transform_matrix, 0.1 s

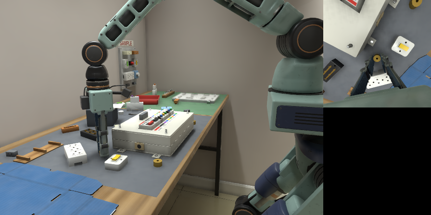R 560 228 804, 0 0 -100, -72 69 0, 24. Base. Camera 140 797 1093, 36 -90 -23, -93 -36 -2
matrix: -0.692 -0.722 -0.001 0.560 -0.722 0.692 0.002 0.228 -0.001 0.002 -1.000 0.804; gripper: 0.024
base: 0.000 0.000 0.000

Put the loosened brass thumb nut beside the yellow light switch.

matrix: -0.691 -0.723 -0.001 0.559 -0.723 0.691 0.002 0.228 -0.001 0.002 -1.000 0.804; gripper: 0.036
